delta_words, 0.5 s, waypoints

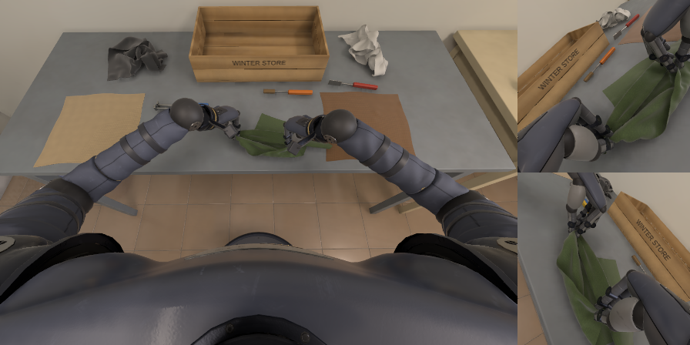R 103 557 347, 0 100 -2, -54 1 84, 0, tips 15 41 126, 23 51 126, 4 48 126, -12 47 122, -28 49 109. L -80 557 386, 10 99 -3, -49 3 -87, 0, tips 15 -40 125, 22 -52 126, 4 -50 126, -13 -47 122, -28 -49 109. Base. Head 0 66. Camera 597, 0 91 41, 100 0 0

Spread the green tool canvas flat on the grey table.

R right 15 up 22 away 5 tipaway 1 cw 5t501519493i498489495m501494497r500500500l500500500 L left 2 up 23 near 2 tipaway 1 ccw 1 tipleft 1t502480492i497512495m500506498r500500500l500500500 B500500500
